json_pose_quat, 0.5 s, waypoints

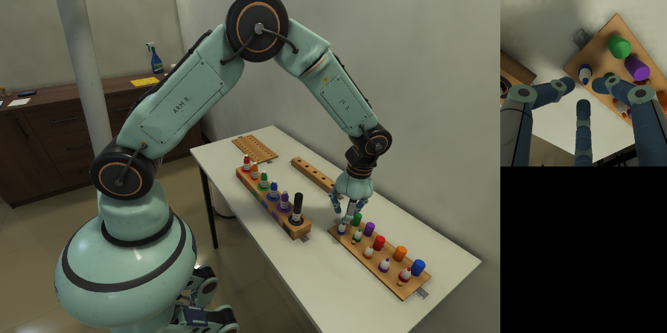R 467 -209 87, -1 1 -100, 26 -97 -1, 24, tips 0 -20 146, 17 10 146, -17 10 146. Base. Camera -7 -508 609, 39 72 -58, 87 -49 -2
{"arm": {"position": [0.467, -0.209, 0.087], "rotation": [0.005, -0.991, -0.130, 0.002], "gripper": 0.024, "thumb": [0.000, -0.020, 0.146], "index": [0.017, 0.010, 0.146], "middle": [-0.017, 0.010, 0.146]}, "base": [0.000, 0.000, 0.000]}

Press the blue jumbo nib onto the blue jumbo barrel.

{"arm": {"position": [0.467, -0.212, 0.081], "rotation": [0.002, -0.991, -0.131, 0.001]}}
